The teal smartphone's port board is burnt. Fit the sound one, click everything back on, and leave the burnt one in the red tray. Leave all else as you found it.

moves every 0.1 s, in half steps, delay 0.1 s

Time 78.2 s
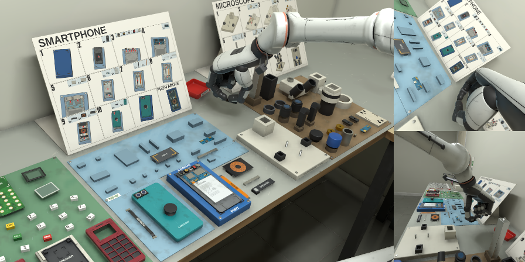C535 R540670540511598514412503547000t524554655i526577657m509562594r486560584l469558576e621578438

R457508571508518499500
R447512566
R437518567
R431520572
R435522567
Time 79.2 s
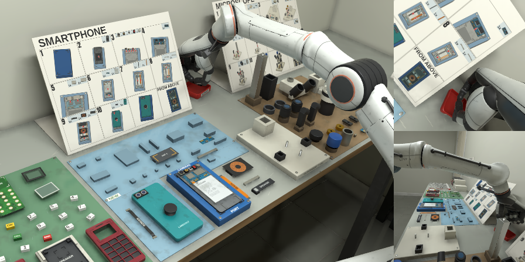C535 R517678574514598515420503560000t524554655i526577657m509562594r486560584l469558576e599612466

R500496500
hold
hold
R506508499
R510518501500500502500
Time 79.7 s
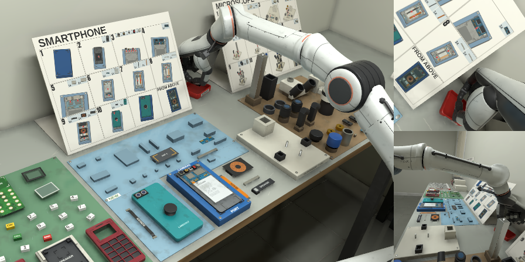C535 R516679575514598516420502559000t524554655i526577657m509562594r486560584l469558576e599613466

R510520501
R506514499
R502508500
R502506500
R502502500
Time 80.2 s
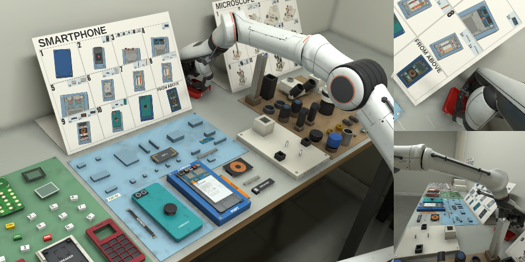C535 R517684575513598516420501559000t524554655i526577657m509562594r486560584l469558576e599612466

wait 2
Rt500502499i500498499
Rt500499500i500499500
Ri500501500
Rt500498500i500502500
Rt500498500i499505500m500500502r500499502l500499501
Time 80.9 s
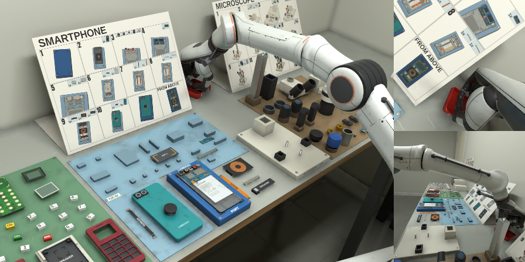C535 R517684576513598516420501559000t524554655i526577657m509562594r486560584l469558576e599612466

Rt500499500i499504500m500498505r500499503l501498504
Rr500500504l501498504
Ri500501500m500500503r500500503l501499503
R502496498i500501500m500501502r500500503l500500502
R502490498m500501502r500499502
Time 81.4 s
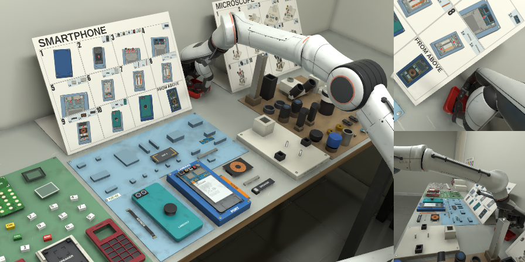C535 R517684576513598516420501559000t524552655i526582657m509560599r486559588l469556580e599612466

R502480498t500498500i499502500m500501502
R502470500i500501500m500500503r500499502l501500502
R509468493t500498500m500500503r500500503
R520470482m500500503r500500503l501500502
R535472466m500501503r500500502
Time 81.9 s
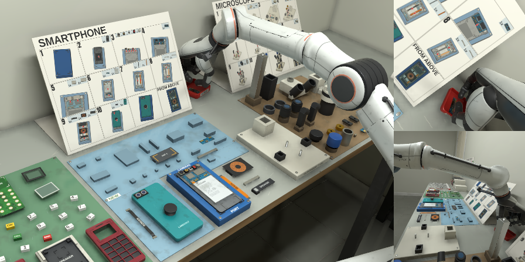C535 R517679575513598516420501559001t524551655i526584657m509561602r486558591l470556583e600610465

R547474449l500500501
R556476438
R561478433
R564480435
R558484440
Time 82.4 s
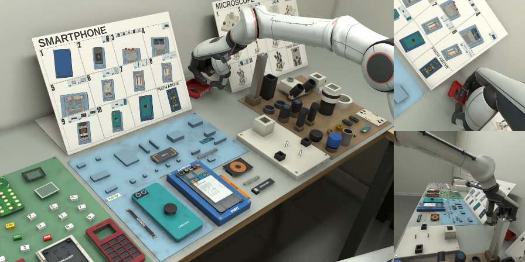C535 R530673561512598517419500559001t524550655i526584657m509562605r486558593l469556584e611590452

R548488445496492498500t500496500i499504499
R533492454494478497500
R522494457492468497500
R511498455490466499500i500501500
R503500449490466501500
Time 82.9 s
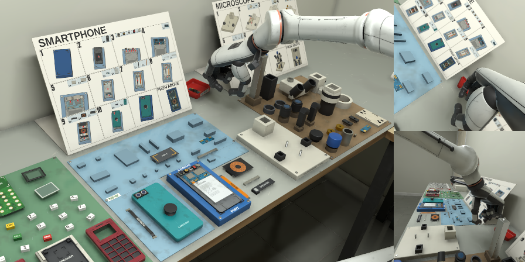C535 R540670547511598517412502547007t524546655i525588656m509562605r486558593l469556584e620580441

R499502448490466501500
R493502448490466501500
R489504449490464501500
R485506451492464501500
R483506452492464501500
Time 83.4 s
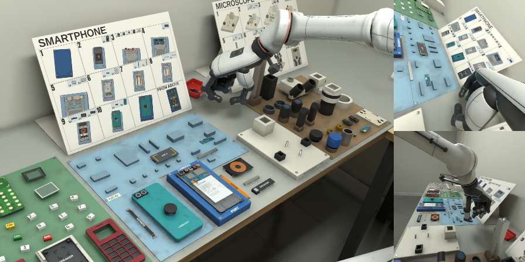C535 R539671534506599514402504517007t524546655i525588656m509562605r486558593l469556584e622578440

R481508452490466501500
R481508454490466501500
R479508454490466501500
R479508456492466501500
R477512456492466501500
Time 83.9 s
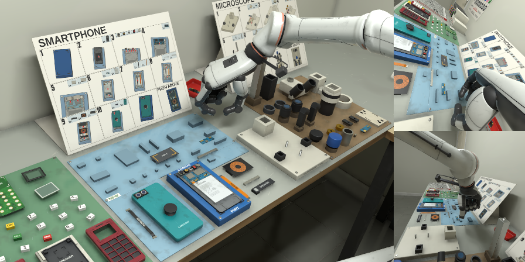C535 R533674520502600509401504484007t524546655i525588656m509562605r486558593l469556584e619580442

R475512454490464501500
R478512460490464501500
R480512466492466501500
R485512473492470501500
R490512483494478499500
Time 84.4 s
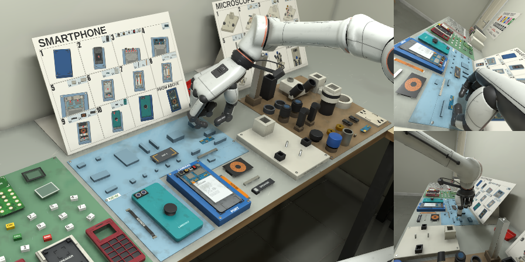C535 R527677509499600504412501453007t524546655i525588656m509562605r486558593l469556584e613585446

R495508492496486500500
hold
R502500498
hold
hold
R502510500t500506500i500495500
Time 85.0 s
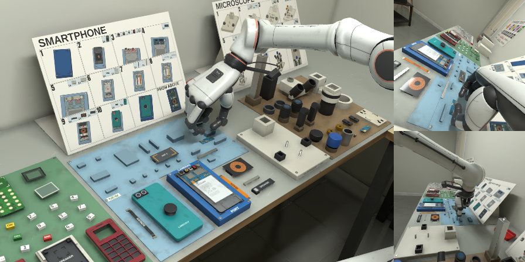C535 R525680507499600501418500443007t524546655i525588656m509562605r486558593l469556584e610588449

R504522500
R504528500i500495500
R504524500t500500499i500499499
R502518500500500500500t500501499i500498499m500500497r500500497l501500497
R502512500t500498500i500499500m499500500r500499500l501500500
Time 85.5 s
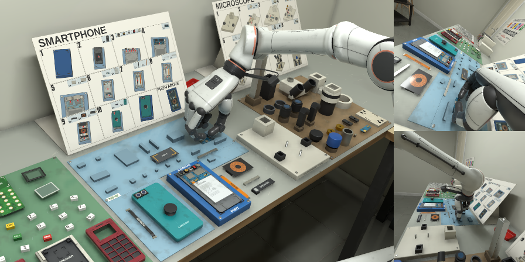C535 R526685507499600501418500443000t524552655i525583656m509562605r486558593l469556584e610589450

R502508498t500501500i500498500m500500499r500500499l501500499
R502504498i500499501m500500502r500500502l500500502
Ri500499500m500500501r500500501l500500501
Rt500503499i500498499m500500497r500501497l500500497
Rm500500495r500500496
